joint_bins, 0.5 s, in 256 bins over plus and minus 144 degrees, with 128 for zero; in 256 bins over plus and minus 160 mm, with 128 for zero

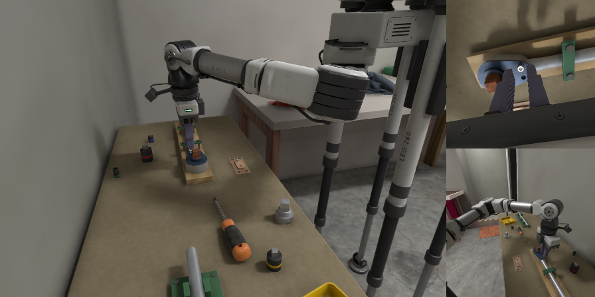R joints -54 98 80 110 80 96 -54, 699 -14 80, 0 0 -100, -6 -100 0, 18. Torso joints 584. Camera 799 677 392, -24 -87 -44, -96 29 -4

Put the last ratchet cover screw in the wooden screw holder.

128 127 129 129 129 127 128 42 128
